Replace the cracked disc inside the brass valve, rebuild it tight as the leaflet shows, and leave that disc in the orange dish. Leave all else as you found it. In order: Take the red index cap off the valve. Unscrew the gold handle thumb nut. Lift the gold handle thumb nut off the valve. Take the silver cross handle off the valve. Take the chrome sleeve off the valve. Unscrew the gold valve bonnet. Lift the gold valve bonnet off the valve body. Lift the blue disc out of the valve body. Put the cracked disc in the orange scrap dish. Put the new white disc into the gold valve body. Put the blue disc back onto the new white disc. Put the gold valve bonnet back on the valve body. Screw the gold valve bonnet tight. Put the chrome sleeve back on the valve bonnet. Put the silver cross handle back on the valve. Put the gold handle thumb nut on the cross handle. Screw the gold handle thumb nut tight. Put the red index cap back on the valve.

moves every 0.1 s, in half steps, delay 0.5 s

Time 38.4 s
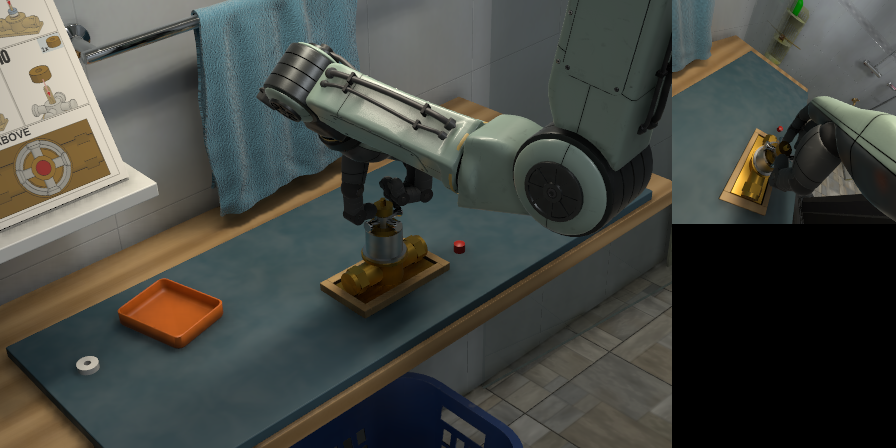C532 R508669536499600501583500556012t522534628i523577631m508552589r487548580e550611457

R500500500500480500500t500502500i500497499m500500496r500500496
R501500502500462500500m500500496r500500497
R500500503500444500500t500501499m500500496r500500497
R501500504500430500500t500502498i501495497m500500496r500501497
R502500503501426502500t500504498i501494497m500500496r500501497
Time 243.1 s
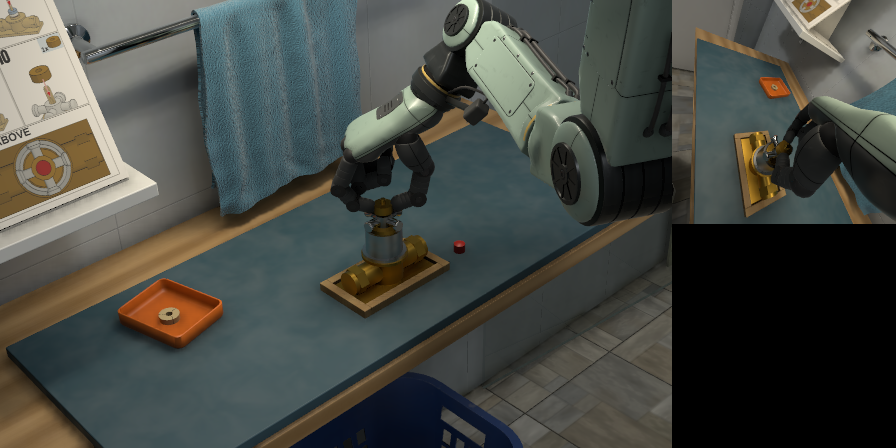C532 R507669537500600499401500511008t522536628i524574630m508552577r487550569e558611459

R502500499502552499500
R502498499500548500500
R502500499500548500500
R502500499502548499500
R500500497502548499500
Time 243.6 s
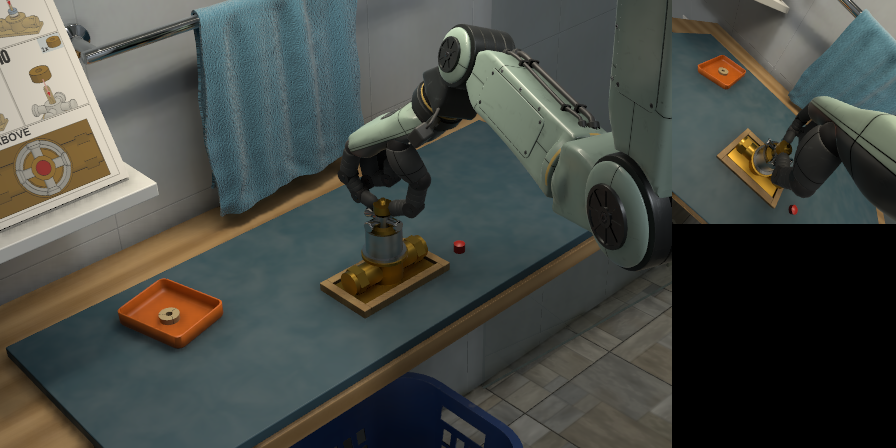C532 R507669537500600499425501567008t522536628i524574630m508553577r487551568e563612442

R500500497500548500500
R500500497500550500500
R500500497500552500500
R500500497500554500500
R499500498499558498500
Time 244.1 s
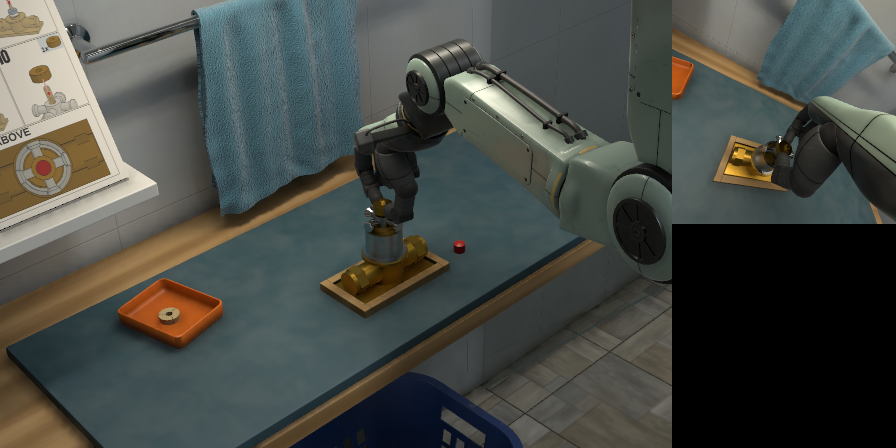C532 R508669537500600500464500593008t522536628i524574630m508553577r487551568e567611437

R499500498499562498500
R499500498500566500500
R499500498498572501500
R499500498497576500500
R499500498497576500500t502509497i502490496m500501499r500501500
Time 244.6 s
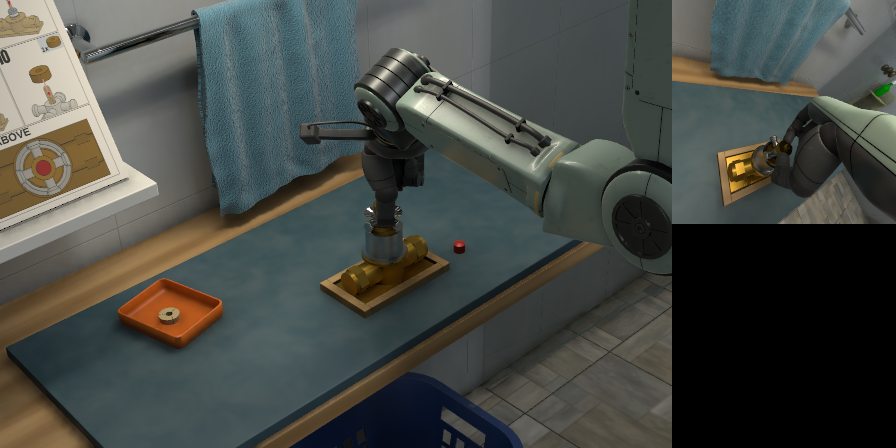C532 R508669537500600500514500599008t522536628i524574630m508553577r487551568e567612441

R499500498499558498500t501504498i501496498
R499498498497530500500t500500499i500500501m500499500r500499500
R500498500497508500500t500499500i500501500m500499501r500499500
R500500500497494500500t500499500
R500500500498478501500t500499500i500501499
